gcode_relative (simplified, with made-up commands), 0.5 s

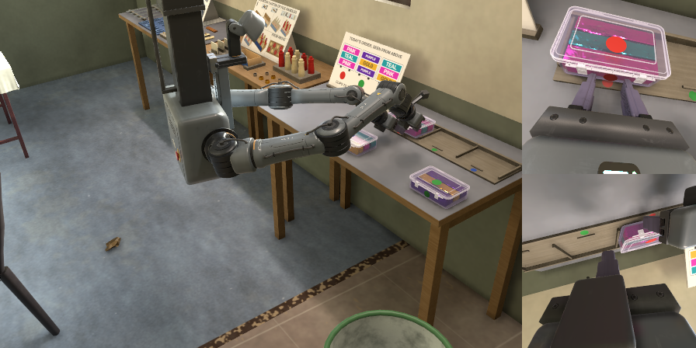R 782 -181 913, 60 32 -73, -34 93 13, 0. L 795 -32 834, 75 18 -64, 23 -97 -1, 44. Base. Camera -265 -1666 1857, 23 81 -54, 95 -32 -6

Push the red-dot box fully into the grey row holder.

T2 G91 G1 X21.1 Y5.1 Z-1.3 A1.3 B-6.5 C0.1 S44.5
